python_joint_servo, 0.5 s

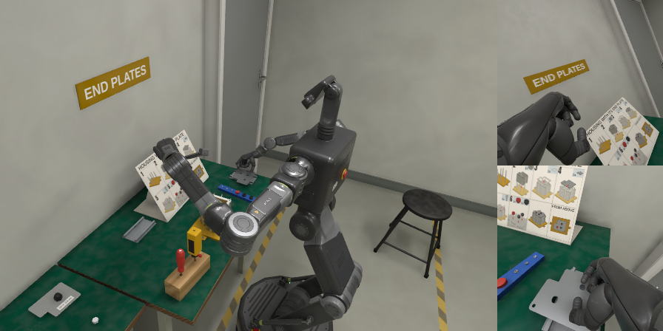R joints 37 57 -61 85 91 -29 7, 481 -258 38, -9 48 -87, 98 18 0, 15, tips 17 25 107, 17 68 108, 6 43 74, -10 40 66, -22 39 60. L joints 97 94 -83 112 127 -30 -18, 449 341 448, 44 -49 -75, -74 27 -61, 7, tips 18 -31 106, 18 -63 108, 6 -44 74, -10 -40 66, -21 -39 60. Torso joints 377. Base. Camera -351 1163 1138, 42 -73 -54, -85 -53 7
right.servo_j([0.648, 0.996, -1.069, 1.489, 1.588, -0.503, 0.118])
right.gripper.move(0.015)
right.move_thumb(0.017, 0.025, 0.107)
right.move_index(0.017, 0.068, 0.108)
right.move_middle(0.006, 0.043, 0.074)
right.move_ring(-0.010, 0.040, 0.066)
right.move_little(-0.022, 0.039, 0.060)
left.servo_j([1.686, 1.642, -1.451, 1.957, 2.216, -0.531, -0.309])
left.gripper.move(0.007)
left.move_thumb(0.018, -0.031, 0.106)
left.move_index(0.018, -0.063, 0.108)
left.move_middle(0.006, -0.044, 0.074)
left.move_ring(-0.010, -0.040, 0.066)
left.move_little(-0.021, -0.039, 0.060)
torso.move(0.377)
base.move(0.000, 0.000, 0.000)

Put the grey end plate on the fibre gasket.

right.servo_j([0.610, 0.949, -1.054, 1.411, 1.637, -0.483, 0.017])
right.move_middle(0.006, 0.044, 0.074)
right.move_ring(-0.010, 0.040, 0.067)
right.move_little(-0.021, 0.039, 0.059)
left.move_index(0.018, -0.062, 0.108)
